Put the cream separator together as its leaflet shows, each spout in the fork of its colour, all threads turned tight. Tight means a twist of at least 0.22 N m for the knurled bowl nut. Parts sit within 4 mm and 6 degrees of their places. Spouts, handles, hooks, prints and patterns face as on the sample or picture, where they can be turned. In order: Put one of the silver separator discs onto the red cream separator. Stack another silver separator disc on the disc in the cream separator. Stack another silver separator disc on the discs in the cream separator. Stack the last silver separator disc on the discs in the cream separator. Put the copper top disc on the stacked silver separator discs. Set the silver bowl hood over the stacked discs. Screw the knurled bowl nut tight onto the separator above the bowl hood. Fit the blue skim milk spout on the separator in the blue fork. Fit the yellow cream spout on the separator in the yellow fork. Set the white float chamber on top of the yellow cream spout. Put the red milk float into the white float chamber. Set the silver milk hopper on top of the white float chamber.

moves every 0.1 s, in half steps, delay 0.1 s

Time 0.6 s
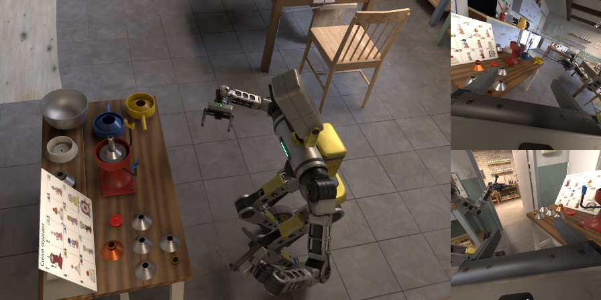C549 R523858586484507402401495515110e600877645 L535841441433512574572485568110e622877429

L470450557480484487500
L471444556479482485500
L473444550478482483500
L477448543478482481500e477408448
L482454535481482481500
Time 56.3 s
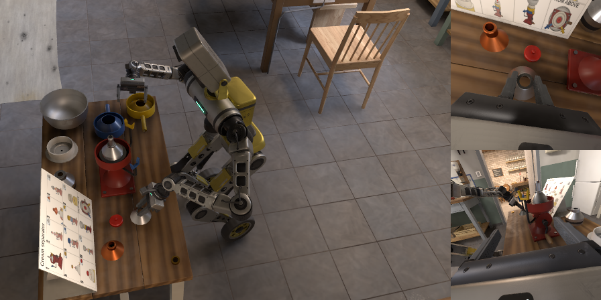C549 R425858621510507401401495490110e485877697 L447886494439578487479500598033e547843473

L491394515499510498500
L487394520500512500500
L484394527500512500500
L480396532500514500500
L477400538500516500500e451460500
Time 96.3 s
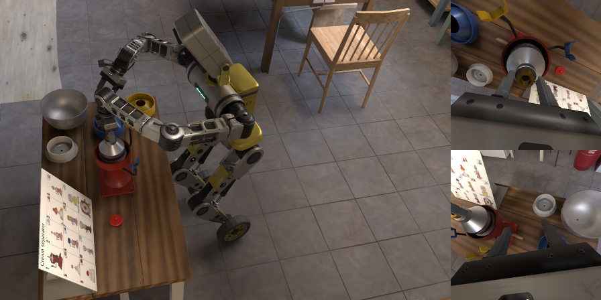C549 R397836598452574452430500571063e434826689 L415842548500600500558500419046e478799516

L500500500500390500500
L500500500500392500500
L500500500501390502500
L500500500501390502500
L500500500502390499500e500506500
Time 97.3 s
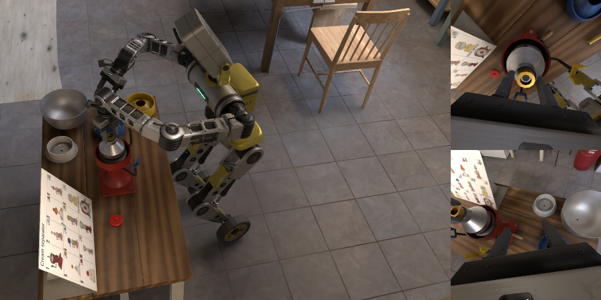C549 R397836598452574452430500571063e435825689 L415842548500600500545500589046e478799516

L500500500501390502500
L500500500501392502500
L500500500502392499500
L500500500502390499500
L500500500500390500500
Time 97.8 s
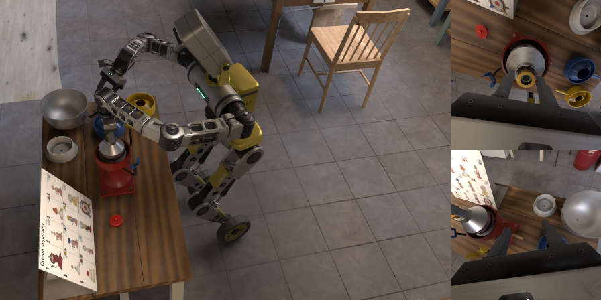C549 R397836598452574452430500571063e435825689 L415842548500600500447500585046e478798515

L500500500500390500500
L500500500500390500500
L500500500500390500500
L500500500503390501500
L500500500503390501500
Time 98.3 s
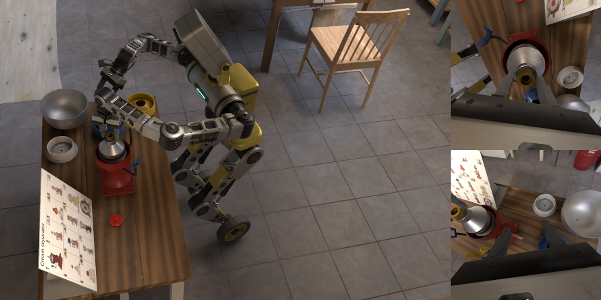C549 R397836598452574452430500571063e435825689 L415842548499600500400499498046e478798515

L500500500500390500500
L500500500500398500500e500504500
L500500500502436499500
hold
L501500502500496500500
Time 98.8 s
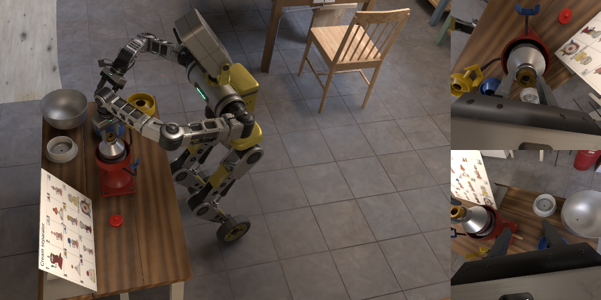C549 R397836598452574452430500571063e435825689 L415842548499600500432500427046e478798515

hold
hold
L499500498500502500479
hold
hold
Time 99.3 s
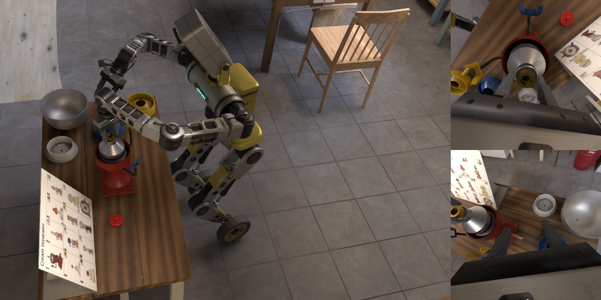C549 R397836598452574452430500571063e435825689 L415842548499600500432499427034e478798515

hold
L500500500500506500500
L500500500500546500500
L500500500500588500500
L500500500498606501500
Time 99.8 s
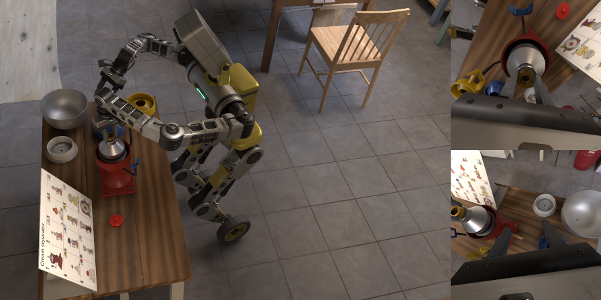C549 R397836598452574452430500571063e435825689 L415842548499600500411500453034e478798515

L501500502498608501500
L501500502498610501500
L501500502498610501500
L501500502498610501500
L501500502498610501500
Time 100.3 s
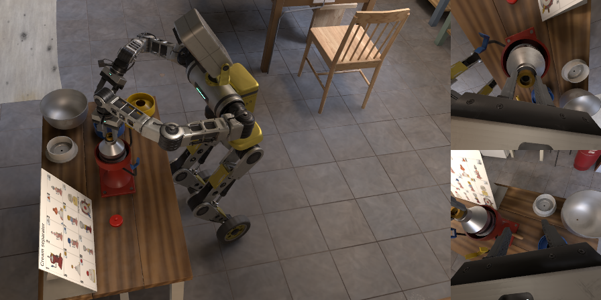C549 R397836598452574452430500571063e435825689 L415842548499600500414499551034e478798515

L501500502498610501500
L501500502498610501500
L503500501500612500500
L503500501499612498500
L503500501497610499500
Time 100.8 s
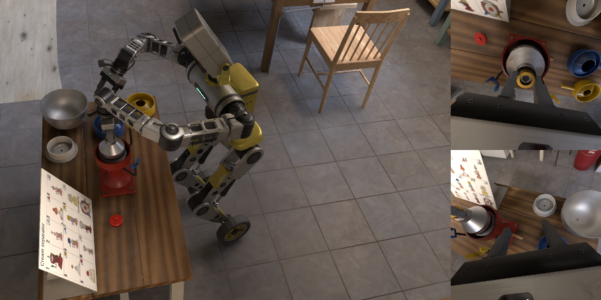C549 R397836598452574452430500571063e435825689 L414842548499600500500500600034e478799515

L503500501498610501500
L503500501498610501500
L502500499497610499500
L502500499497610499500
L502500499497610499500
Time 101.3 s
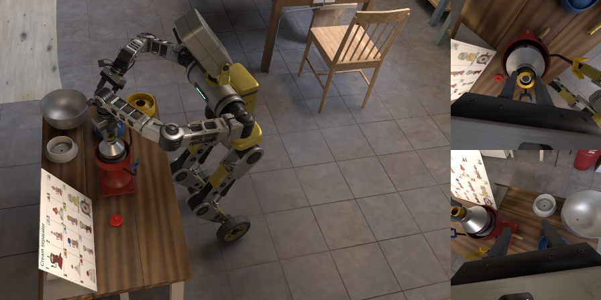C549 R397836598452574452430500571063e435825689 L415842549499600501585500552034e478799515

L502500499498610501500
L502500499498610501500
L502500499498610501500
L502500499498610501500
L500500500498610501500
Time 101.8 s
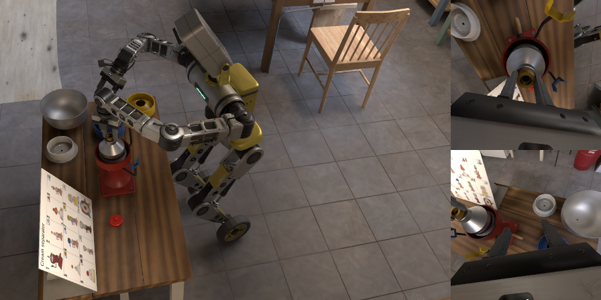C549 R397836598452574452430500571063e435825689 L415842549500600500589501454034e478799515

L500500500498610501500
L500500500498610501500
L500500500498610501500
L500500500498610501500
L500500500498602501500
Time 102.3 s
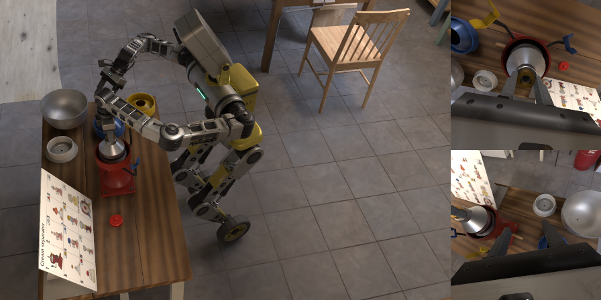C549 R397836598452574452430500571063e435825689 L415842548499600500506500400034e478799515

L500500500500564500500
L500500500500524500500
hold
hold
L500500500500500500512
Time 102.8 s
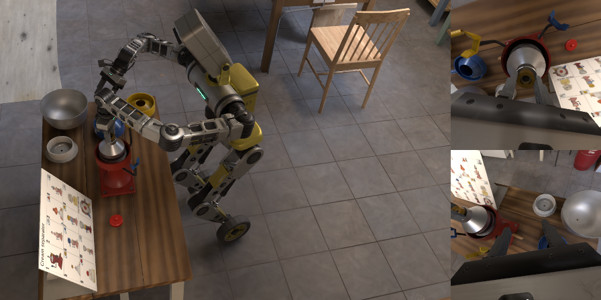C549 R397836598452574452430500571063e435825689 L415842548499600500478500403034e478799515

hold
hold
hold
L500500500500492500500
L500500500500454500500
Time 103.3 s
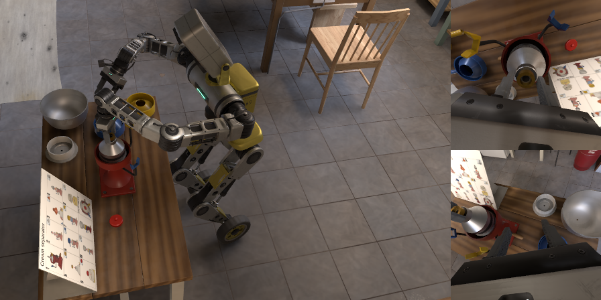C549 R397836598452574452430500571063e435825689 L415842548499600501480500402046e478799515

L500500500500414500500
L500500500500394500500
L500500500500390500500
L500500500500390500500
L500498500502390499500
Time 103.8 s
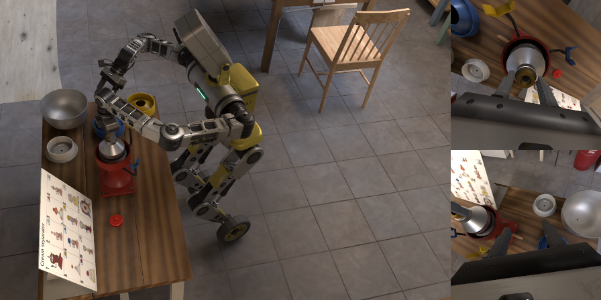C549 R397836598452574452430500571063e435825689 L415842548499600500566500425046e478799515

L500498500502390499500
L500500500500390500500e502508499
L500500500500390500500
L500502500501392502500
L500500500501392502500
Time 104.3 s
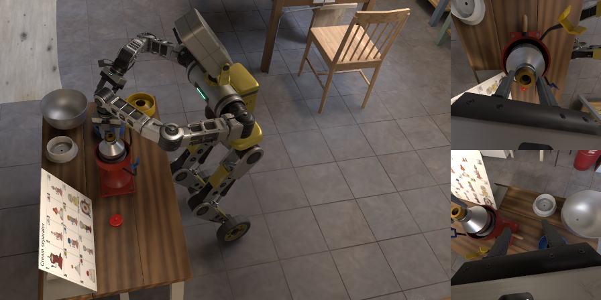C549 R397836598452574452430500571063e435825689 L415842548499600500598501517046e478799515

L500500500500390500500
L500500500502390499500
L500500500502390499500
L500500500500390500500
L500500500500390500500
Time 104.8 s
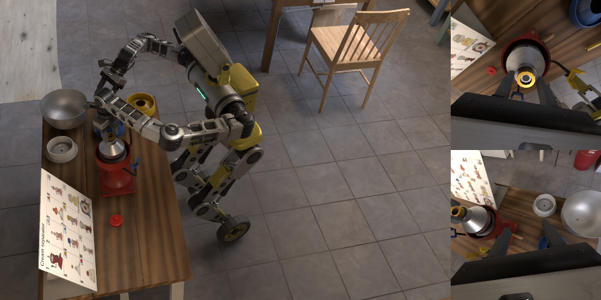C549 R397836598452574452430500571063e435825689 L415842548500600500545500589046e478799515

L500500500501390502500
L500500500501390502500
L500500500500390500500
L500500500502390499500
L500500500502390499500
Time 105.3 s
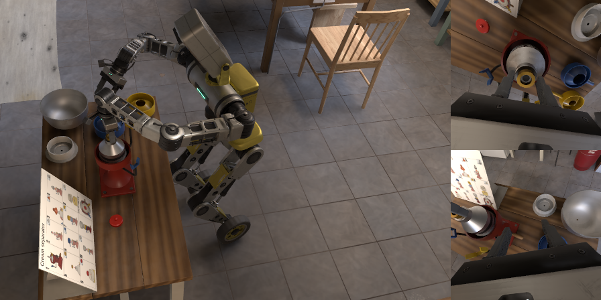C549 R397836598452574452430500571063e435825689 L415842548499600500438499579046e478799515

L500500500500390500500
L500500500500390500500
L500500500500390500500
L500500500502390499500
L501500502502392499500
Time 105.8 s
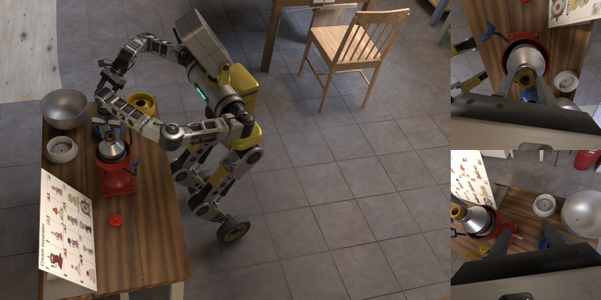C549 R397836598452574452430500571063e435825689 L415842548499600500400499498046e478798515

L500500500500392500500
L500500500500398500500
L500500500501434502500
hold
hold
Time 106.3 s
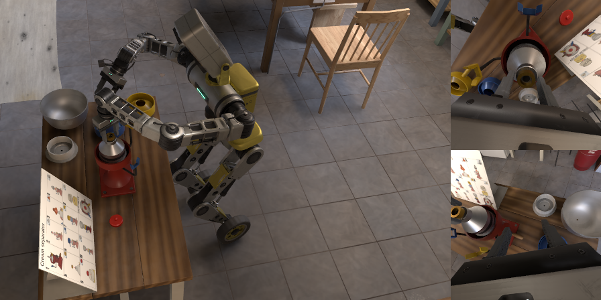C549 R397836598452574452430500571063e435825689 L415842548499600500432499427046e478798515

hold
L500500500500500500479
hold
hold
hold
L500500500499526498500
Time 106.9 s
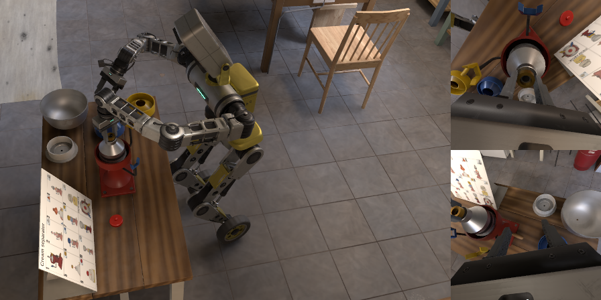C549 R397836598452574452430500571063e435825689 L415842548499600500432499427034e478798515

L500500500499568498500
L500500500500598500500
L501500502500608500500
L501500502500610500500
L501500502500610500500
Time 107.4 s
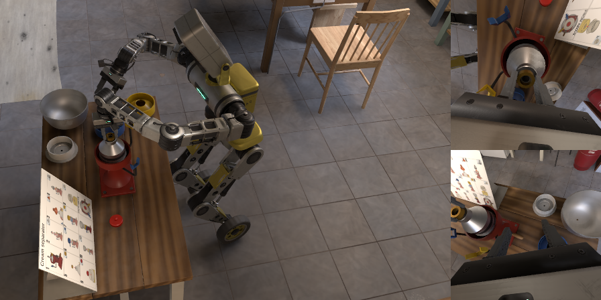C549 R397836598452574452430500571063e435825689 L415842548499600500400499492034e478798515

L501500502498610501500
L501500502498610501500
L501500502498612501500
L501500502500612500500
L503500501500610500500
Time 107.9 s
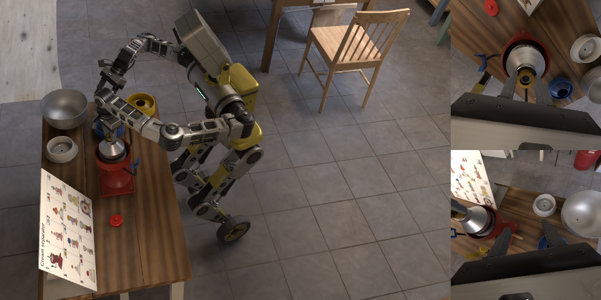C549 R397836598452574452430500571063e435825689 L415842548499600500442499581034e478798515

L503500501498610501500
L503500501497610499500
L503500501497610499500
L503500501497610499500
L502500499497610499500
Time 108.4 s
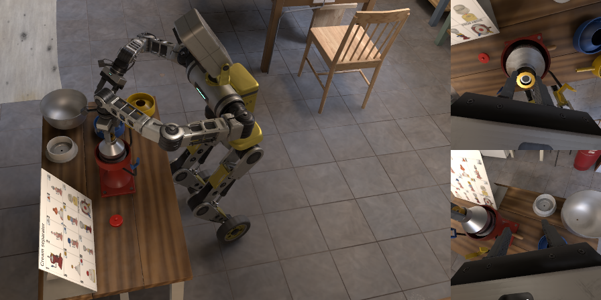C549 R397836598452574452430500571063e435825689 L415842548499600500540500592034e478799515

L502500499497610499500
L502500499497610499500
L502500499498610501500
L502500499498610501500
L502500499498610501500
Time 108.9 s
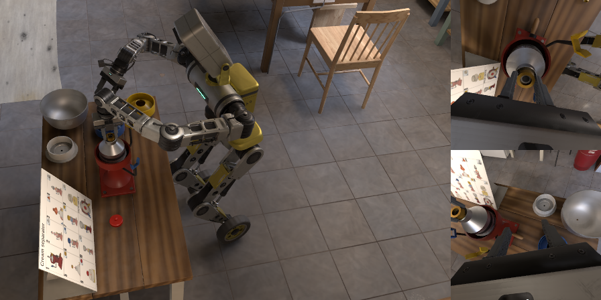C549 R397836598452574452430500571063e435825689 L415842549499600500597500524034e478799515

L502500499498610501500
L502500499498610501500
L500500500498610501500
L500500500498610501500
L500500500498610501500
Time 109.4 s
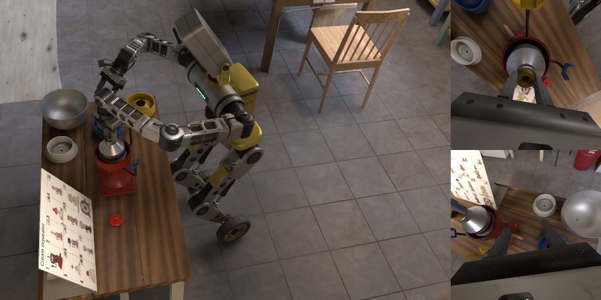C549 R397836598452574452430500571063e435825689 L415843549499600500563501422034e478799515

L500500500498610501500
L500500500498610501500
L500500500497586499500
L500500500499542498500
hold
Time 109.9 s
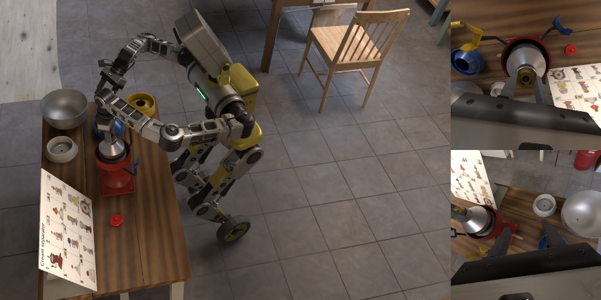C549 R397836598452574452430500571063e435825689 L415843548499600500479500402034e478799515

hold
L500500500498500501512
hold
L500500500500500500500
hold
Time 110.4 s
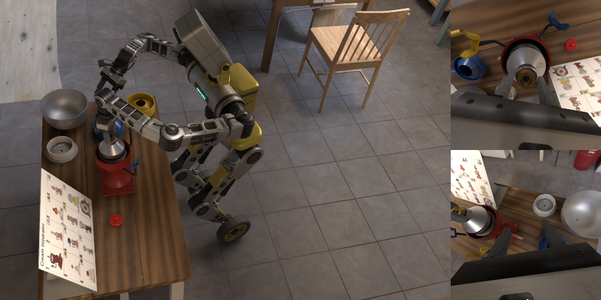C549 R397836598452574452430500571063e435825689 L415843548499600500477500403046e478799515

L500500500500492500500
L500500500500456500500
L500500500500416500500
L500500500502396499500
L500500500502392499500
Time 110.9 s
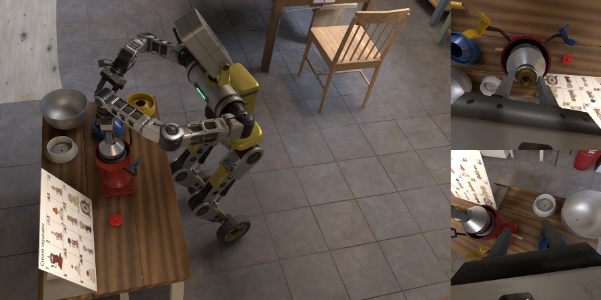C549 R397836598452574452430500571063e435825689 L415843548499600500529500404046e478799515

L500500500500392500500
L500500500500392500500e500506500
L500498500501392502500
L500500500501392502500
L500500500502394499500
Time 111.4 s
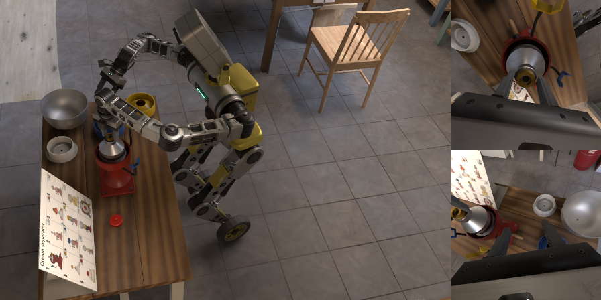C549 R397836598452574452430500571063e435825689 L415842548499600500597501474046e478799515

L500500500502394499500
L500500500500392500500
L500500500500392500500
L500500500500392500500
L500500500501392502500
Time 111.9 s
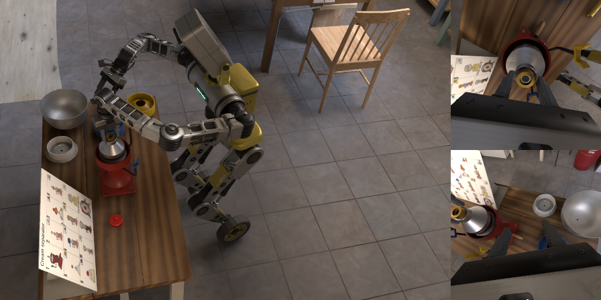C549 R397836598452574452430500571063e435825689 L415843549500600500574500568046e478799516

L500500500501392502500
L502500499502394499500
L500500500502394499500
L500500500500392500500
L500500500500392500500
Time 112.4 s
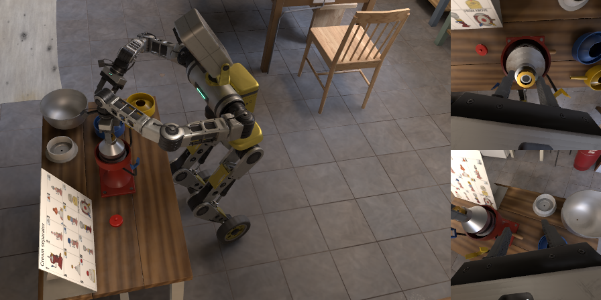C549 R397836598452574452430500571063e435825689 L415842548499600500482500598046e478799515

L500500500500392500500
L500500500500392500500
L500500500502394499500
L500500500503394501500
L500500500501392502500
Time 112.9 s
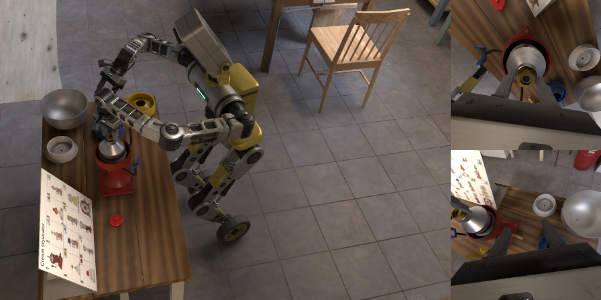C549 R397836598452574452430500571063e435825689 L415843548499600500408499538046e478798515

L500500500500392500500
L500500500500400500500
L500500500500438500500
L500498500500478500500
hold
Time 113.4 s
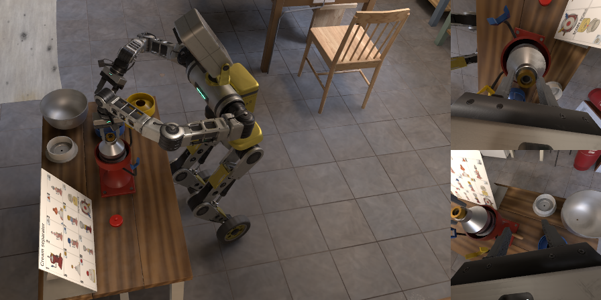C549 R397836598452574452430500571063e435825689 L415843548499600500404499471046e478798515

hold
L500502500500500500479
hold
hold
hold
L500500500502508499500
